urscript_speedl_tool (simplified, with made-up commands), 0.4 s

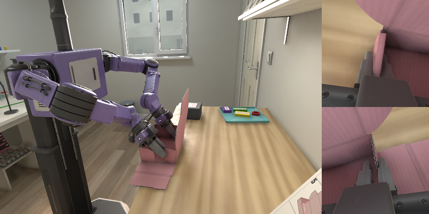R -10 438 694, 68 68 -29, -39 0 -92, 15. L 51 457 895, 58 80 -15, -25 0 -97, 13. Base. Camera 1305, -2 33 94, 100 5 0

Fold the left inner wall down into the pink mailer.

right: speedl(in_tool([0.063, 0.025, -0.082, 0.09, -0.48, -0.01]), a=5)
right: rq_move(215)
left: speedl(in_tool([0.000, 0.000, 0.000, 0.00, 0.00, 0.00]), a=5)
left: rq_move(243)
set_base([0.000, 0.000, 0.000])
